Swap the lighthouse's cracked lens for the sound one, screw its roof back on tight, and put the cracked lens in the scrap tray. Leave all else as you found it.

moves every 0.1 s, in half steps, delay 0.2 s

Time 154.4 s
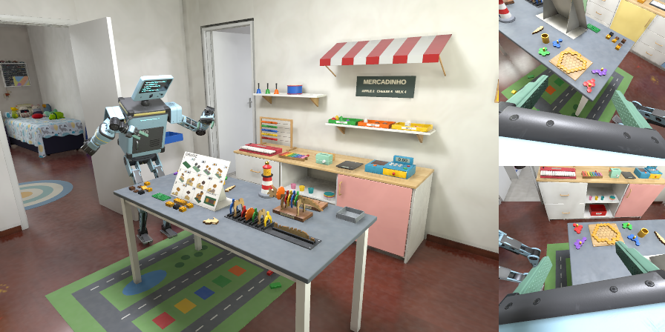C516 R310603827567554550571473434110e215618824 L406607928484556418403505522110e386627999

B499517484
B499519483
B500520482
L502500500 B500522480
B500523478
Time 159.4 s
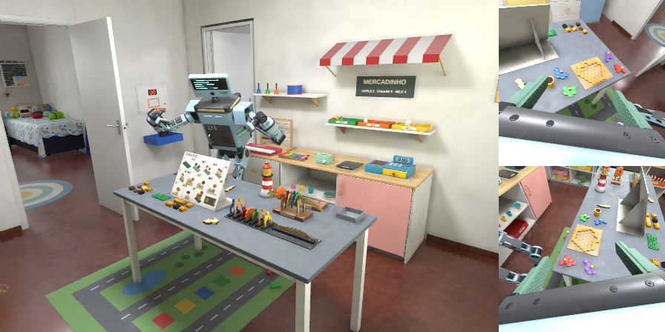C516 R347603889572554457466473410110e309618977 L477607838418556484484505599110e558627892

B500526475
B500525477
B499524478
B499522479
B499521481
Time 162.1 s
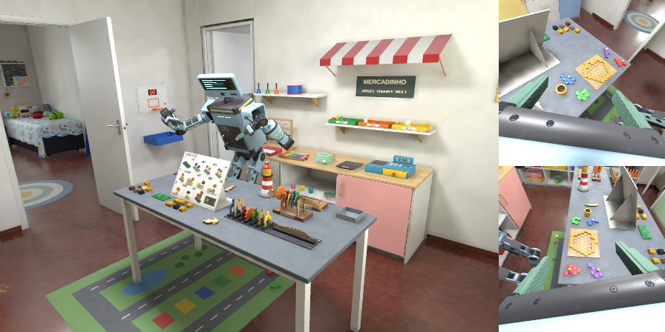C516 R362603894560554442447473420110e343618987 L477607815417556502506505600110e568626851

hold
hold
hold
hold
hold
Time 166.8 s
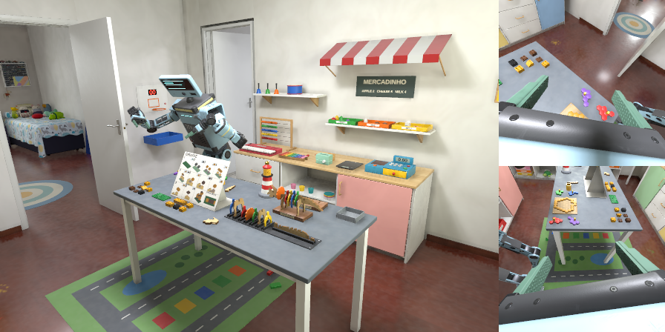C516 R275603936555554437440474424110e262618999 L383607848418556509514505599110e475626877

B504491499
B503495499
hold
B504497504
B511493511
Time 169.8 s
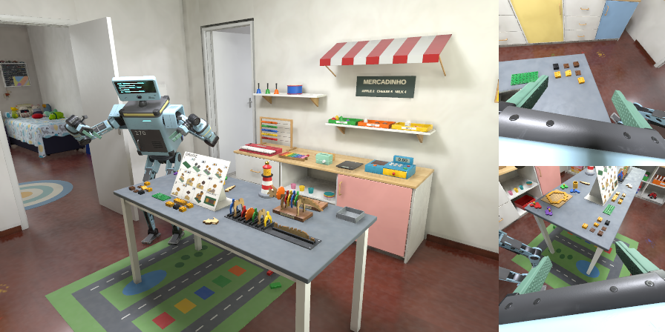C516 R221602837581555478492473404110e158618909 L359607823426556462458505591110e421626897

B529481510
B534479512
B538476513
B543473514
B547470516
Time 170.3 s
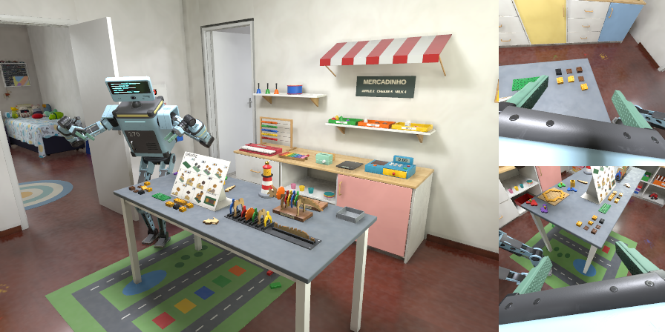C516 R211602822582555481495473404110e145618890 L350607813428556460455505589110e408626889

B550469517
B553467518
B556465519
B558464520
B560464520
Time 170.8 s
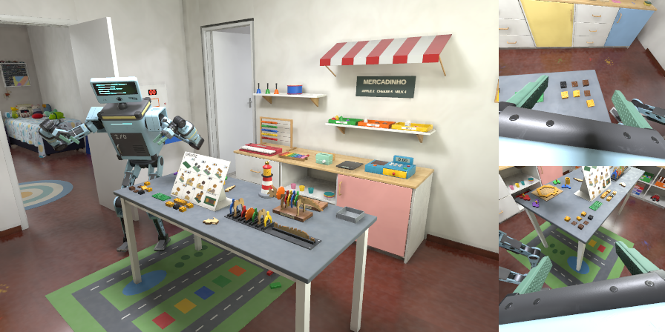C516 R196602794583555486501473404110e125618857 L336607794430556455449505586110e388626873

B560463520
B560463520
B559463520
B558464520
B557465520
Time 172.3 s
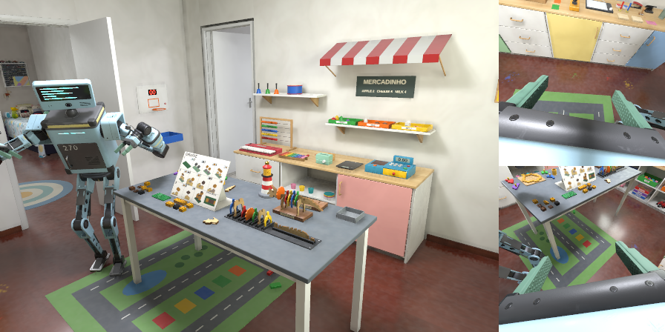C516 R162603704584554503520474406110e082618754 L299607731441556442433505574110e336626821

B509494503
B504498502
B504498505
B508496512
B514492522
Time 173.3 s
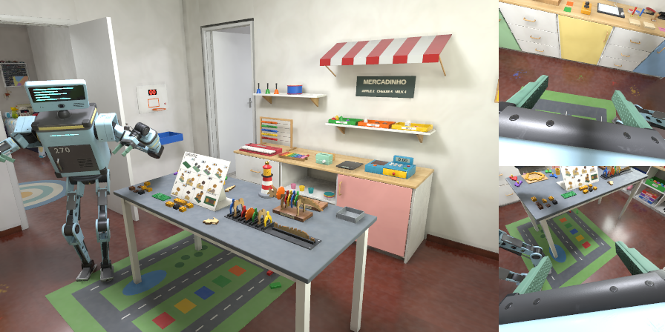C516 R170602684583555513532473409110e085618720 L302607727448556435424505565110e328626822

B545478565
B548477571
B551476575
B553475577
B555474579
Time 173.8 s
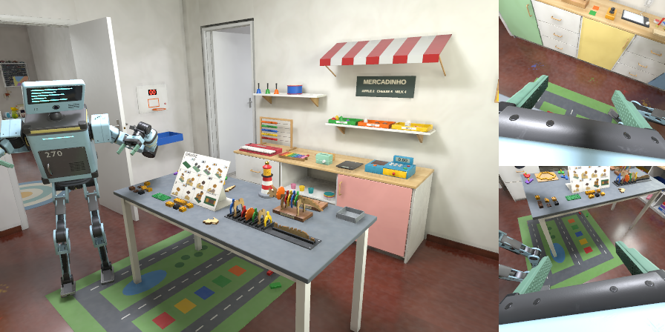C516 R195603655577555533553473419110e104618668 L313607730466556425411505545110e314626828

B556473581
B557473582
B556474581
B555474580
B553475577
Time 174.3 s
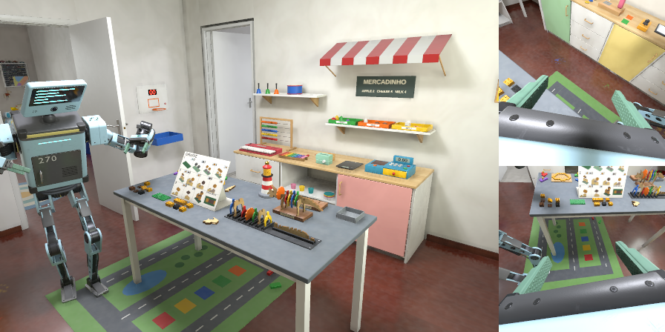C516 R235603629564554555575474439110e145618614 L324607736490556418401505516110e296626830

B550476574
B548477570
B544478564
B541480559
B536482553
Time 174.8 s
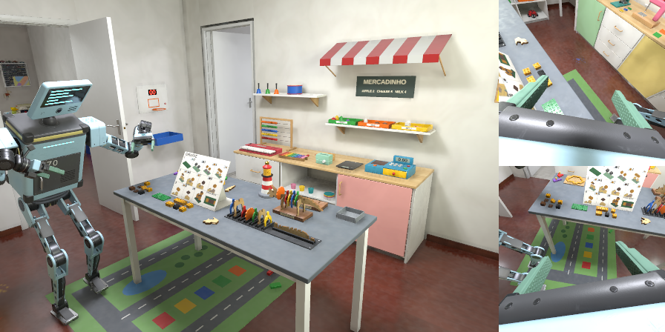C516 R281603617544555571590474465110e194618579 L334607746515556419401505485110e280626827

B531484546
B525487538
B520489530
B515492522
B509495513
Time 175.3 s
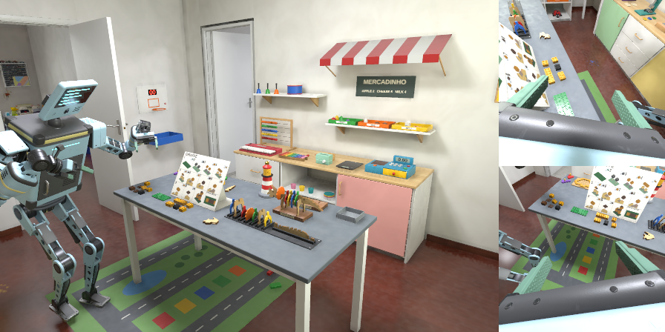C516 R305603616532555577594474479110e227618564 L338607752528556422405505470110e271626824

B503498505
B501499501
B504498501
B508495501
B511493502
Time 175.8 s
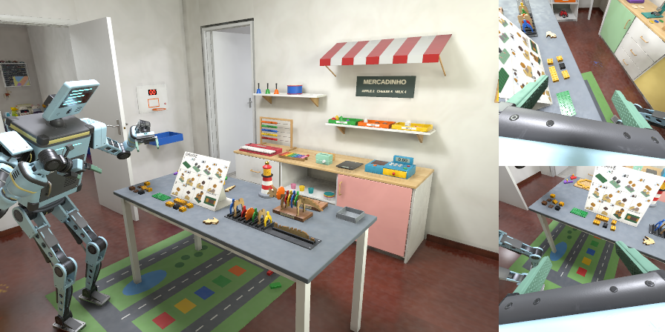C516 R310602617530555578595473482110e232618562 L338607754530556423406505467110e270626823

B513491503
B516489503
B519488504
B522486504
B525484505
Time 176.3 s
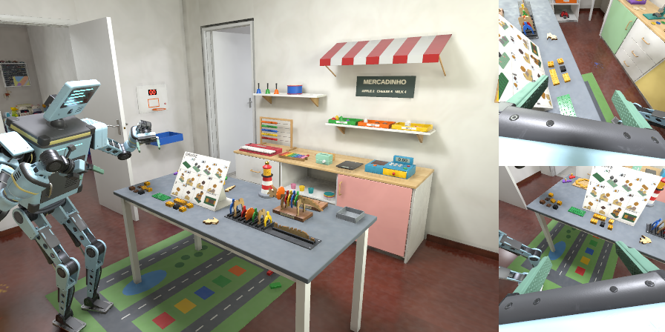C516 R316602611529555578595473483110e239618555 L343607748531556423406505466110e274626816

B527483505
B530481506
B532480506
B535478507
B537476507
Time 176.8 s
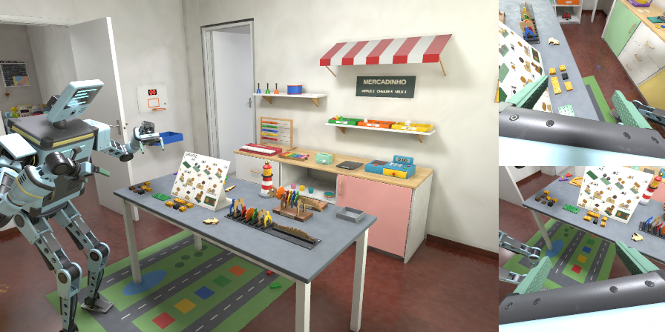C516 R329602600528555579595473485110e254618541 L353607737533556424407505464110e283626803

B539475508
B541474508
B544472509
B546471509
B548470509
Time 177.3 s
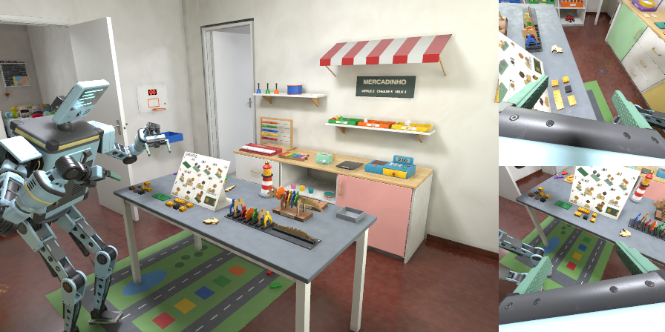C516 R348602583525555580596473488110e275618522 L367607721535556425408505461110e296626784

B550469509
B552467510
B553466511
B554465511
B556465511
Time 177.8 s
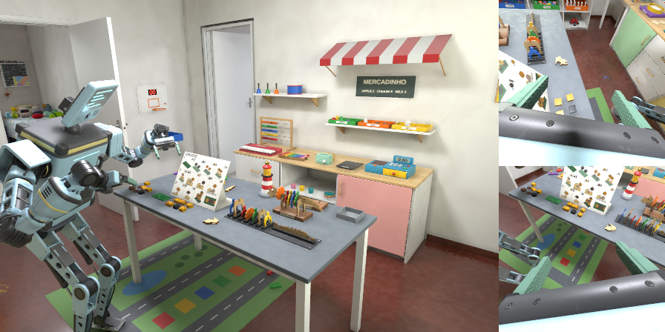C516 R372603563522555581596473491110e302618499 L387607701538556426409505458110e314626762

B557464511
B559463511
B560463512
B561462512
B561461512
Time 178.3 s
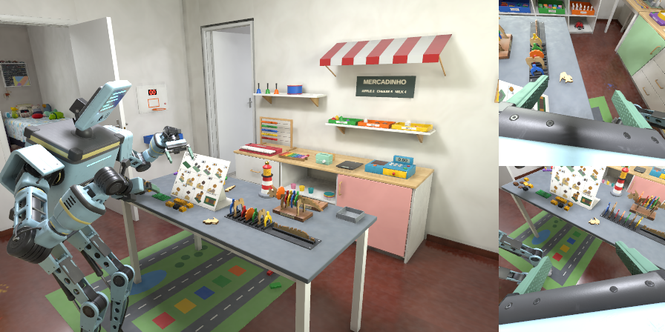C516 R401603541519555582596473495110e334618474 L410607680541556428411505454110e334626737

B562461512
B562461512
B563461512
B563460512
B563460512
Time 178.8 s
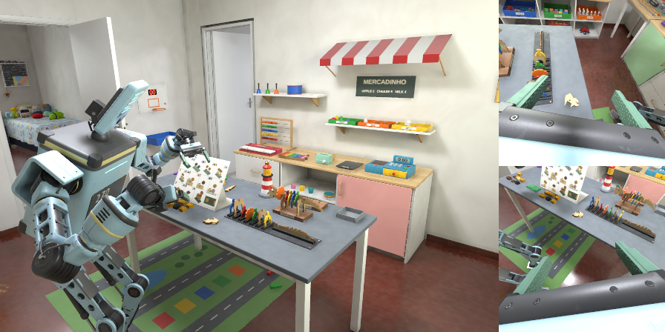C516 R434603518515555582596473500110e370618448 L436607657544556430414505450110e358626711

B563460513
B563461513
B563461512
B563460512
B561461512
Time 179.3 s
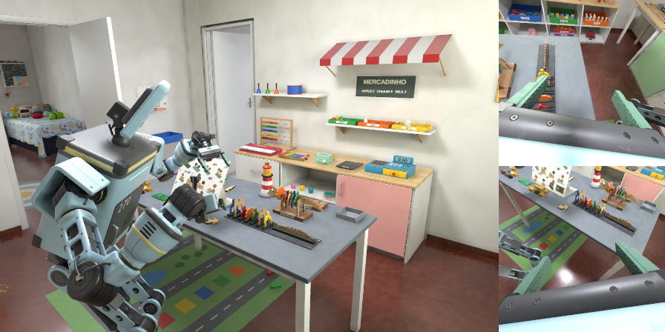C516 R468603497511555583596473505110e408618424 L463607636547556432416505446110e383626686

B560462512
B560462511
B560463511
B559463512
B557464512
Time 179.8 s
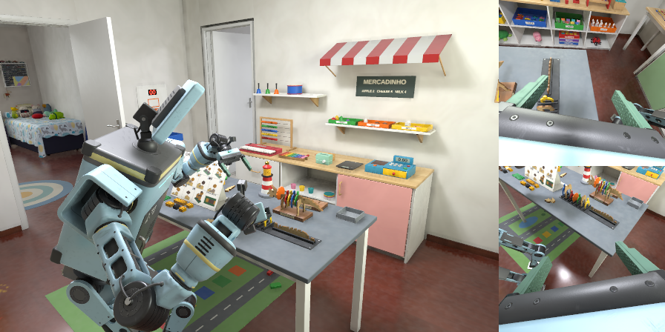C516 R502602478507555583596473509110e445618402 L491607617550556434419505442110e409626663

B555465511
B553466510
B552467510
B551468510
B549469510
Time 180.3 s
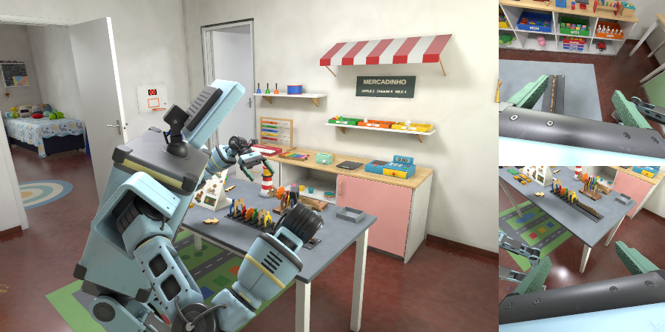C516 R534603462504555584596474513110e479618384 L517607600553556436421505439110e432626643

B547470509
B545472508
B543473508
B540474508
B538476508
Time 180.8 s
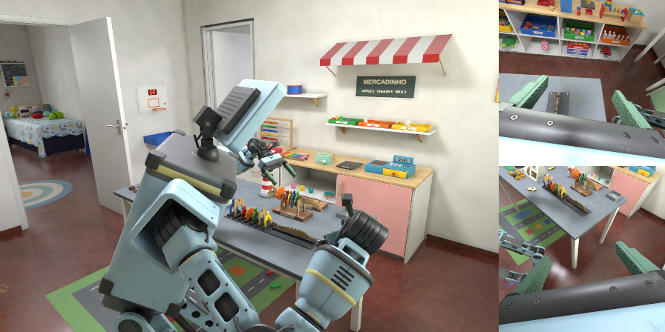C516 R561603449501555584595474516110e509618370 L540607587555556438423505436110e453626627

B536477507
B534479506
B531480506
B528482506
B525484505
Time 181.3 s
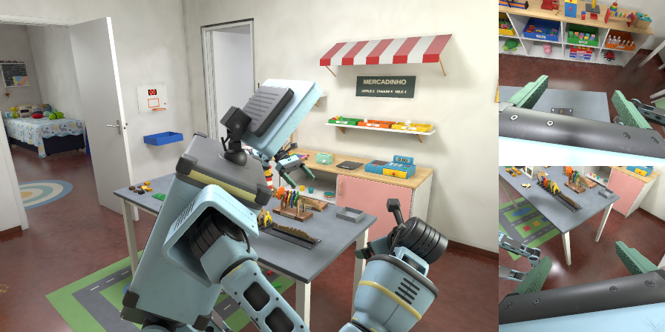C516 R583603440499555584595474519110e532618359 L558607577557556440425505434110e469626615

B523486504
B520487504
B517489504
B515490503
B512492502
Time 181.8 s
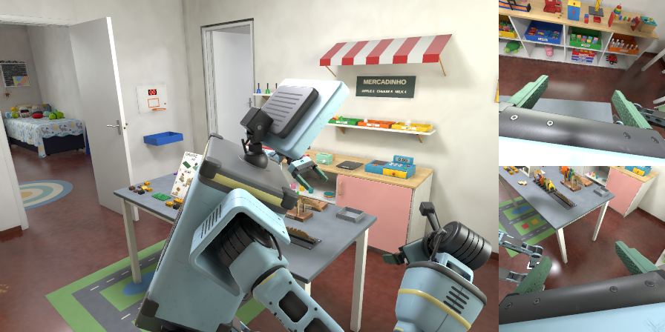C516 R597603435497555584594474521110e546618354 L569607571558556441426505433110e479626608

B509494502
B506497501
hold
hold
hold
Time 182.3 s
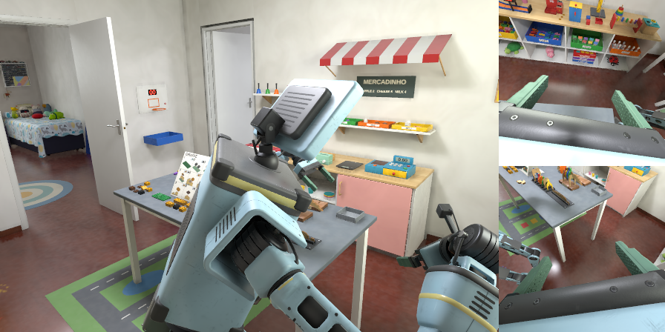C516 R602603432496554584594474521110e551618351 L574607569558556441427505432110e483626606

hold
hold
hold
hold
hold
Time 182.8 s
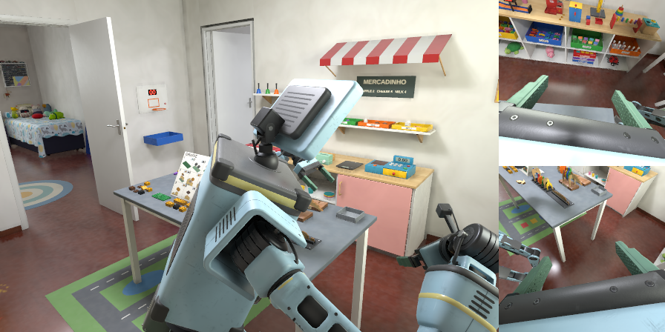C516 R602603433497555584594474521110e551618352 L573607569558556441427505432110e483626606

B502498505
B505494514
B508490523
B511486532
B515482540
B518479548
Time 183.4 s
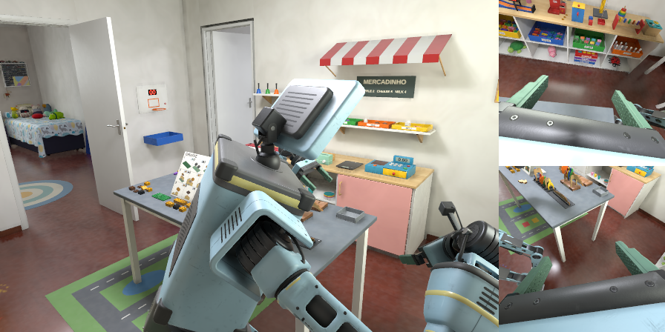C516 R606603436492555583593473526110e562618353 L571607571561556444430505429110e477626602

B520476555
B522474562
B525472567
B527470572
B528468575
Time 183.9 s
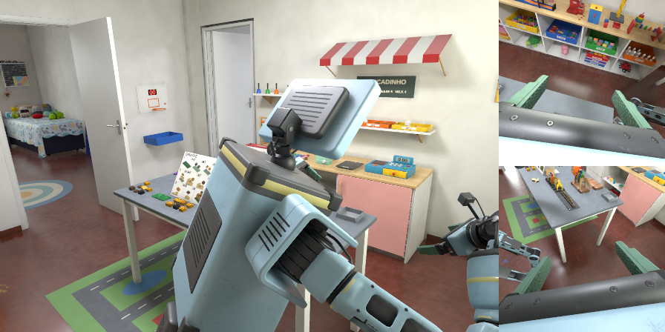C516 R623603451475555580586473544110e599618361 L561607575571556458446505416110e462626586

B529467578
B530467580
B531466581
B530467580
B529468579
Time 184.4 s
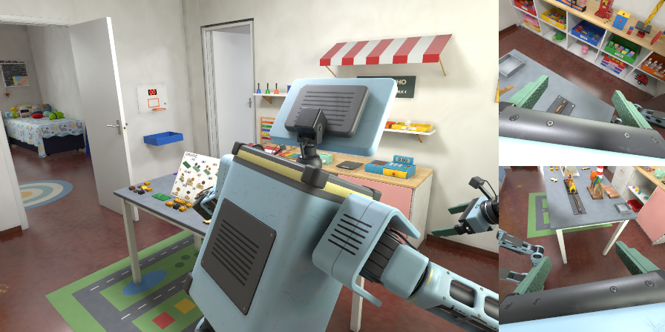C516 R641602478453555569569473567110e645618385 L545607579581556481473505404110e447626560

B528468576
B527469573
B526471569
B524473563
B521476557
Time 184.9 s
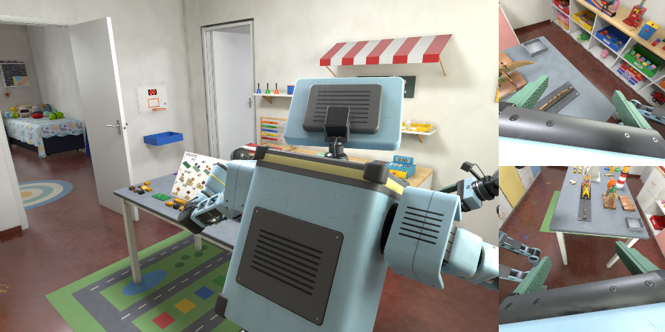C516 R650603508435554553547474584110e679618420 L529607577583556505502505400110e441626532

B518479550
B515482542
B512485534
B509489525
B505493516
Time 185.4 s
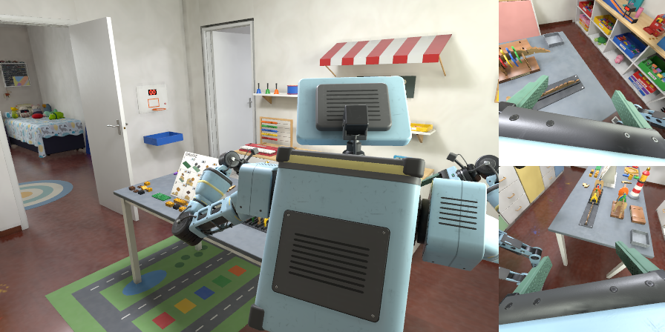C516 R651603530426555539529474592110e696618447 L519607574580556521521505402110e441626514

B502497508
B502498502
B504497501
B507495502
B510492504
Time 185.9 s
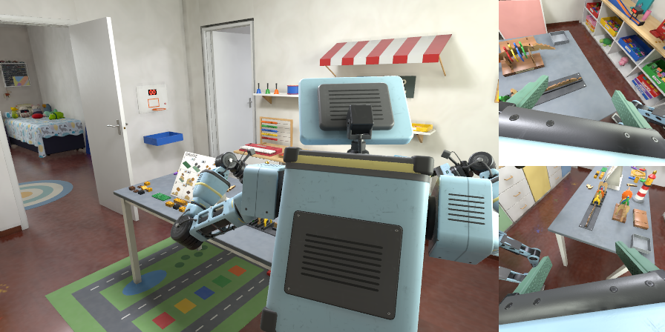C516 R651602534424555536525473593110e699618452 L517607573579556524525505403110e442626511

B513489505
B516486507
B520484508
B523482508
B525480509
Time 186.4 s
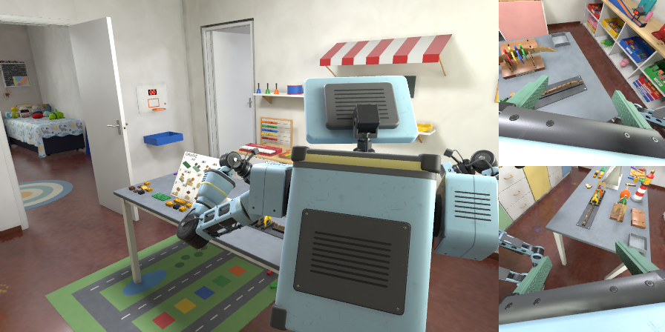C516 R657602540424555535524473593110e708618460 L522607576579556525527505404110e450626513

B527478511
B530476512
B533474512
B535472513
B537471514
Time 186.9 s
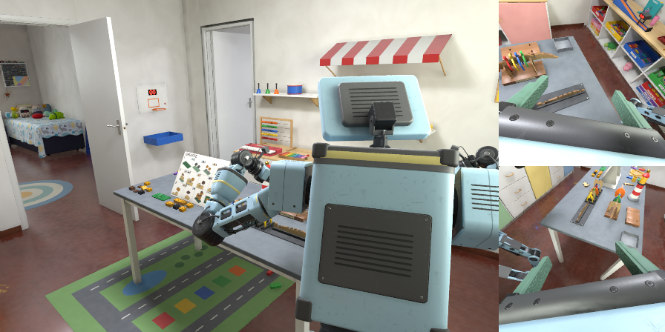C516 R670602553423555532520473594110e725618475 L534607584578556529531505405110e465626517

B539469515
B541468516
B543466516
B545465517
B546464517
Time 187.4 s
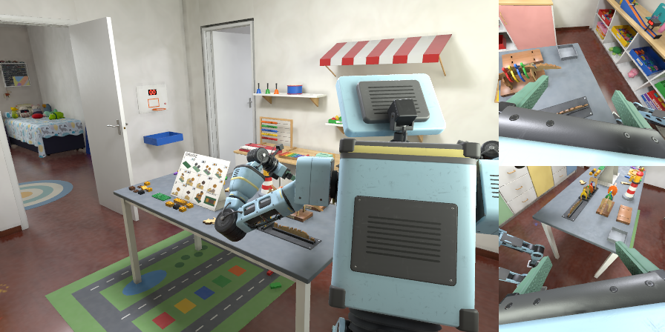C516 R688602572421555527515473595110e747618498 L550607595576556533536505407110e485626525

B547463518
B548462518
B548462518
B549462518
B550461519
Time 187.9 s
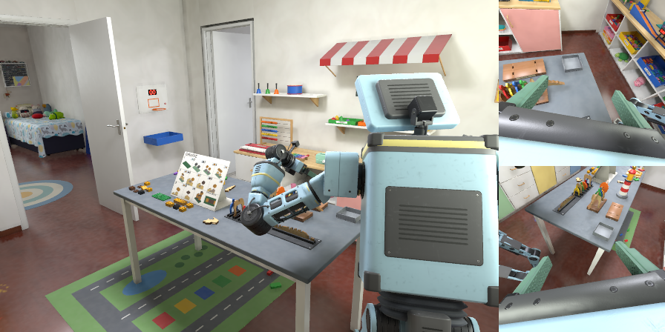C516 R708603596419555522508473596110e772618526 L569607610574556538542505410110e509626536

B550461519
B549461519
B549461519
B549462518
B548463518
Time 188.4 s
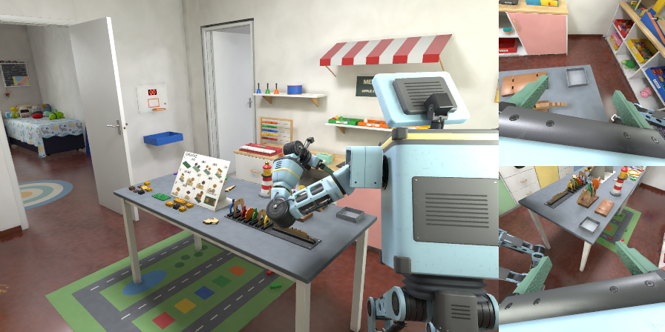C516 R727603623418555516501474596110e796618558 L588607627571556543549505413110e533626548

B547463518
B546464518
B545465517
B543466516
B542467516
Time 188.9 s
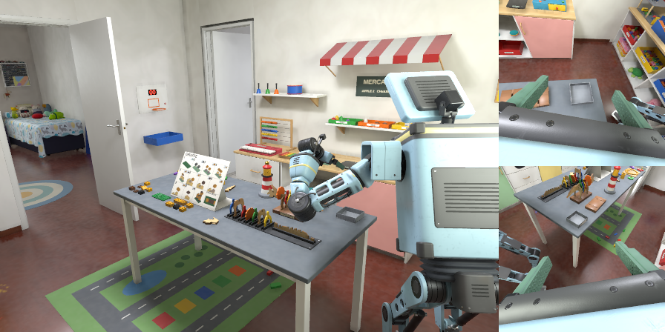C516 R743603650417555510495473596110e817618589 L604607644567556548555505416110e555626562

B540469515
B537470514
B535472513
B533474513
B531475512
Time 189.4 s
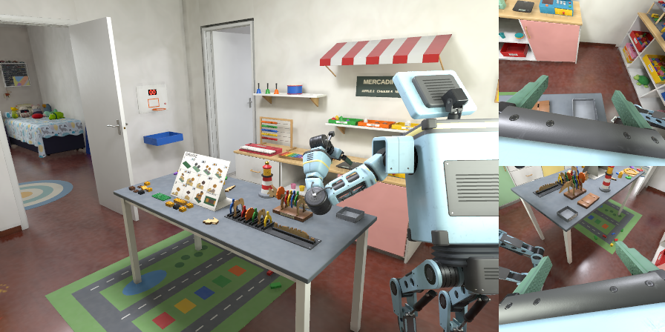C516 R756603673416555505489474596110e832618616 L617607660565556552559505420110e572626574

B528477511
B525480509
B523482508
B520484508
B517487507
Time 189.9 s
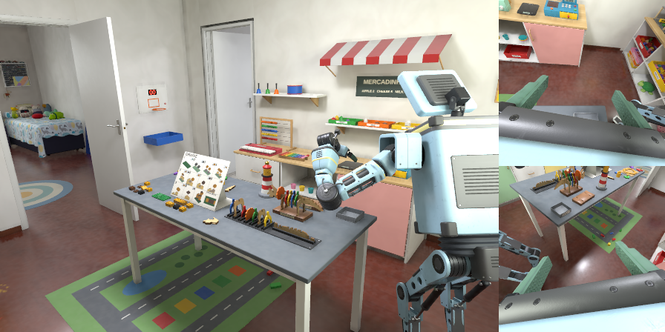C516 R764603691416554502485474595110e842618636 L626607671562556554563505422110e584626584

B514489505
B510492504
B507494503
B504496502
hold
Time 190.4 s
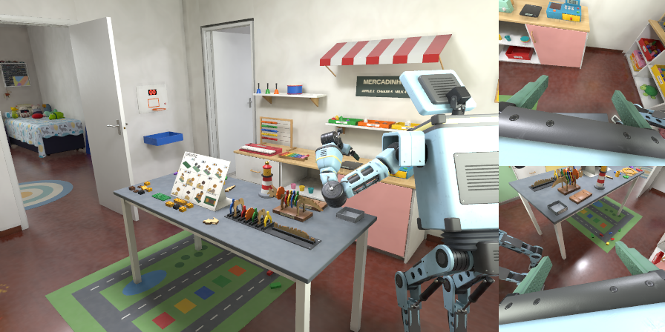C516 R768603700416554500483474595110e847618646 L630607677561556556564505424110e590626588

B502498506
B505495515
B509492525
B513489533
B515486541
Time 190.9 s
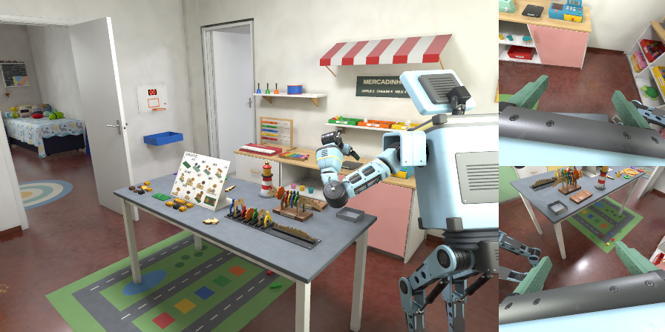C516 R765602702416555498480473594110e846618653 L629607676559556558567505426110e592626585

B518484550
B521482557
B523481563
B525479569
B526477573
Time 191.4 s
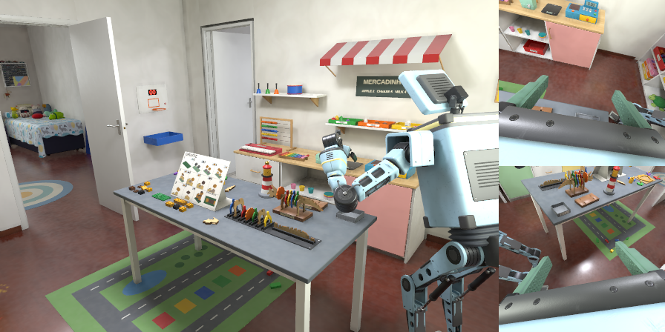C516 R751602718418555482463473589110e838618686 L621607667548556568579505439110e602626570

B528476576
B529476579
B530476580
B530475581
B529475580
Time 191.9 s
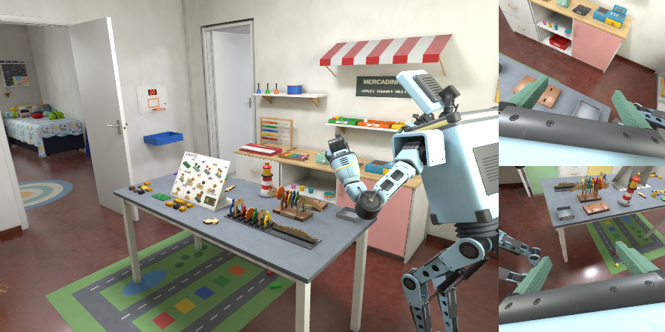C516 R722603736427554460439474575110e814618731 L612607650527556578593505464110e622626551

B528476578
B527477575
B526478571
B524480566
B522482560
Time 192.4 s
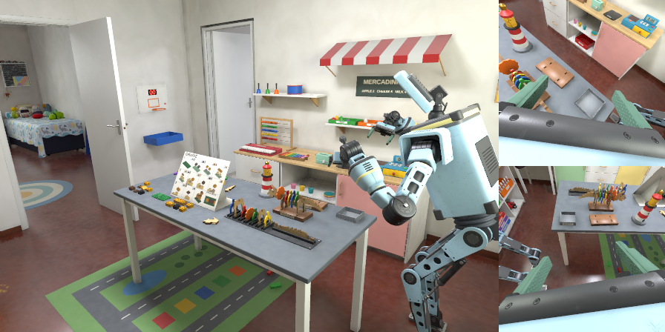C516 R688603745442555440420474554110e778618767 L609607631503556583600505493110e646626539

B519484553
B516485545
B513488537
B510491528
B507494519
